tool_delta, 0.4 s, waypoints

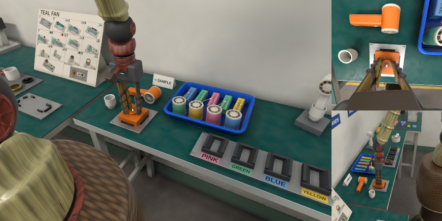R -135 467 618, 0 100 0, 93 0 -38, 32. Camera 515, -3 62 79, 100 4 0

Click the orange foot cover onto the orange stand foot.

R501500501499501501492
